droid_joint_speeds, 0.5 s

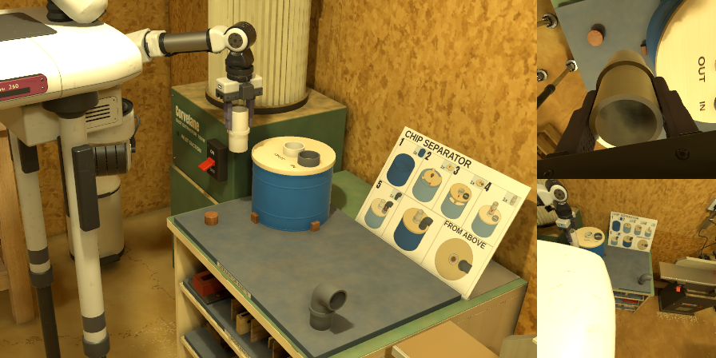R joints -67 106 68 118 65 101 40, 626 28 304, 0 0 -100, 99 -11 0, 49. Torso joints 632. Base. Camera -351 -1278 963, 57 69 -45, 78 -62 4

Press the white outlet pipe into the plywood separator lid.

[0.58, 0.10, 0.23, -0.78, 0.14, 0.05, 0.23, 0.64, 0.000, 0.000, 0.000, 0.000]
